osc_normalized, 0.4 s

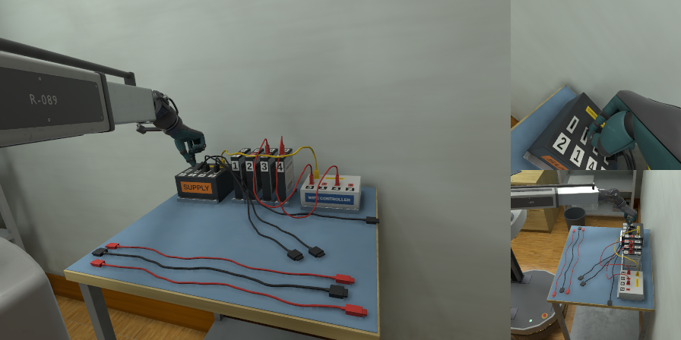R 819 204 119, 2 -19 -98, 100 -3 3, 0, tips 14 39 122, 18 50 119, 6 35 81, -8 30 73, -17 31 65. Base. Camera 1 -329 386, 88 35 -31, 34 -94 -9

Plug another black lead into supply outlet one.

[0.001, 0.025, 0.063, -0.085, 0.033, 0.022, 0.60, -0.005, -0.124, 0.006, -0.016, 0.156, 0.023, 0.000, 0.008, 0.031, -0.006, 0.007, 0.022, -0.002, 0.005, 0.018, 0.000, 0.000, 0.000]
